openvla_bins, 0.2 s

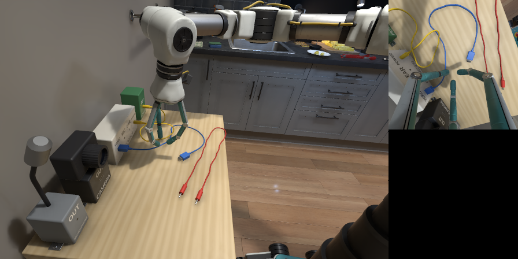R -93 30 588, -17 77 61, 42 62 -66, 23, tips 0 -18 200, 16 9 200, -16 9 199. Camera 445, 6 -81 -58

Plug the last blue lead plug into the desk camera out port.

161 130 141 127 106 103 34 128 128 128 128 128 128 128 128 128
